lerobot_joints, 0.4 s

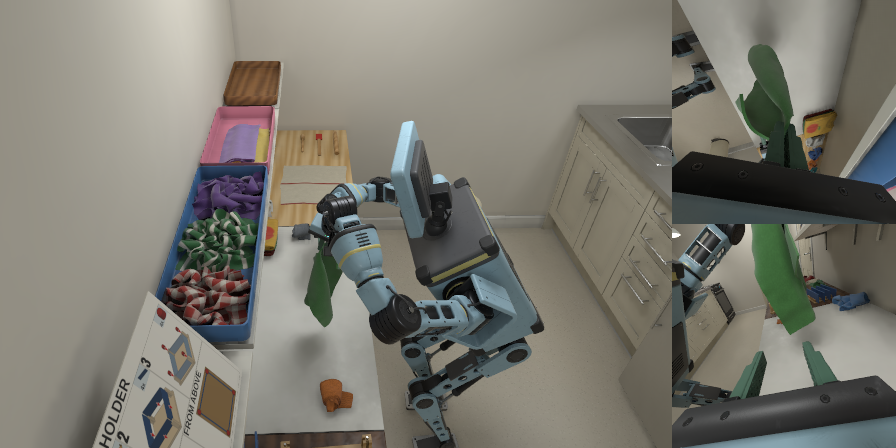R joints 82 60 -46 115 133 -51 -59, 465 -132 193, 1 97 -25, 100 -1 -1, 51. L joints 154 32 -78 92 116 -90 136, 496 78 397, 20 -37 -91, 88 -33 33, 3. Torso joints 313. Base. Camera 532 1171 1348, -5 -78 -62, -100 5 2
{"right_j1.pos": 81.6, "right_j2.pos": 59.9, "right_j3.pos": -46.1, "right_j4.pos": 115.3, "right_j5.pos": 133.4, "right_j6.pos": -51.3, "right_j7.pos": -58.6, "right_grip.pos": 46, "left_j1.pos": 153.7, "left_j2.pos": 31.6, "left_j3.pos": -78.5, "left_j4.pos": 91.9, "left_j5.pos": 115.9, "left_j6.pos": -90.1, "left_j7.pos": 135.7, "left_grip.pos": 3, "t1.pos": 313.4, "forward.pos": 0.0, "left.pos": 0.0, "turn_left.pos": 0.0}

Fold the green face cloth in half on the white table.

{"right_j1.pos": 81.6, "right_j2.pos": 59.9, "right_j3.pos": -46.1, "right_j4.pos": 115.3, "right_j5.pos": 133.4, "right_j6.pos": -51.3, "right_j7.pos": -58.6, "right_grip.pos": 46, "left_j1.pos": 153.7, "left_j2.pos": 31.6, "left_j3.pos": -78.5, "left_j4.pos": 91.9, "left_j5.pos": 115.9, "left_j6.pos": -90.2, "left_j7.pos": 135.8, "left_grip.pos": 4, "t1.pos": 313.4, "forward.pos": 0.0, "left.pos": -0.1, "turn_left.pos": 0.0}
